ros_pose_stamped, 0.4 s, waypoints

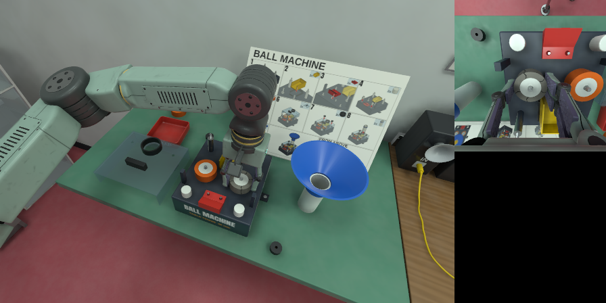R 444 -481 99, 0 0 -100, 43 90 0, 54. Base. Camera 131 -409 556, 66 -7 -75, -8 -100 3
pose: {position: {x: 0.4437, y: -0.4810, z: 0.0987}, orientation: {x: -0.219, y: -0.976, z: -0.001, w: 0.000}}
gripper: {position: 0.0537}
base: {forward: 0.0000, left: 0.0000, turn_left: 0.000}

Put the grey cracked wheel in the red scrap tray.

pose: {position: {x: 0.4514, y: -0.4749, z: 0.1490}, orientation: {x: -0.217, y: -0.976, z: 0.000, w: 0.000}}
gripper: {position: 0.0445}
base: {forward: 0.0000, left: 0.0001, turn_left: 0.000}
